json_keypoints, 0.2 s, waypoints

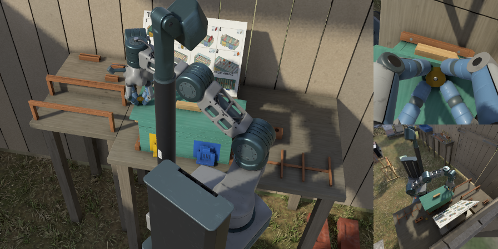R 178 524 192, 0 0 -100, 100 1 0, 26, tips 0 -22 157, 23 0 158, 0 22 157, -23 0 157. Base. Camera -606 -364 1223, 54 46 -70, 66 -75 2
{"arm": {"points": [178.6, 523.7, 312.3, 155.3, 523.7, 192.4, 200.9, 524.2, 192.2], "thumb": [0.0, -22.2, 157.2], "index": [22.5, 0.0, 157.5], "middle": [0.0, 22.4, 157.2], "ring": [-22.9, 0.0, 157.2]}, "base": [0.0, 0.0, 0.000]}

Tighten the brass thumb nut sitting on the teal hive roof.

{"arm": {"points": [178.0, 524.0, 312.1, 166.0, 529.3, 192.1, 190.1, 519.1, 192.1], "thumb": [0.0, -6.9, 149.1], "index": [0.1, 0.0, 144.8], "middle": [0.0, -1.4, 144.5], "ring": [-0.5, 0.0, 144.5]}}
